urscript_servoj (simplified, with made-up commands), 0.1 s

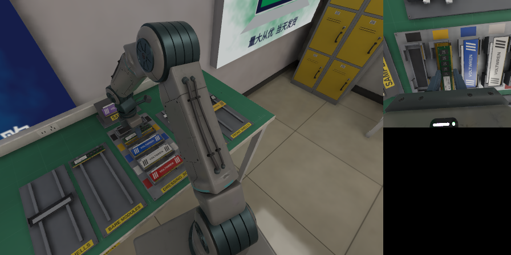R joints 1 36 18 103 -19 44 104, 561 96 47, 1 -4 -100, -97 -23 0, 30. Torso joints 521. Base. Camera -7 114 674, 59 -29 -76, -44 -90 0
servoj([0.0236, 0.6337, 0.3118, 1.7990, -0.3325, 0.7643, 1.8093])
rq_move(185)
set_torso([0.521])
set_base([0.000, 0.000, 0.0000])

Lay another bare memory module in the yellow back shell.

servoj([0.0257, 0.6454, 0.3025, 1.8012, -0.3398, 0.7475, 1.8066])
rq_move(207)
set_base([0.000, 0.000, 0.0003])
